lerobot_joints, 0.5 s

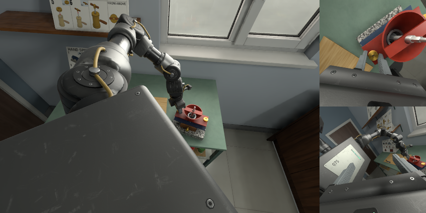R joints 49 37 -16 126 -63 42 -79, 361 -102 602, -37 93 -7, 88 32 -36, 110. L joints 73 63 -116 104 -39 -18 -68, 431 422 134, 19 -10 -98, -19 -98 7, 31. Torso joints 942. Head 60 54. Camera 86 64 828, 30 51 -81, 86 -51 0
{"right_j1.pos": 48.7, "right_j2.pos": 36.7, "right_j3.pos": -16.4, "right_j4.pos": 125.5, "right_j5.pos": -63.0, "right_j6.pos": 41.9, "right_j7.pos": -78.5, "right_grip.pos": 100, "left_j1.pos": 73.2, "left_j2.pos": 63.4, "left_j3.pos": -115.8, "left_j4.pos": 103.8, "left_j5.pos": -38.6, "left_j6.pos": -17.7, "left_j7.pos": -67.6, "left_grip.pos": 28, "t1.pos": 941.7, "pan.pos": 59.5, "tilt.pos": 53.9}

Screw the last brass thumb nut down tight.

{"right_j1.pos": 48.9, "right_j2.pos": 36.6, "right_j3.pos": -16.5, "right_j4.pos": 125.4, "right_j5.pos": -63.1, "right_j6.pos": 41.9, "right_j7.pos": -78.4, "right_grip.pos": 100, "left_j1.pos": 79.2, "left_j2.pos": 58.1, "left_j3.pos": -122.1, "left_j4.pos": 99.5, "left_j5.pos": -43.7, "left_j6.pos": -10.2, "left_j7.pos": -104.8, "left_grip.pos": 19, "t1.pos": 940.5, "pan.pos": 59.5, "tilt.pos": 53.9}
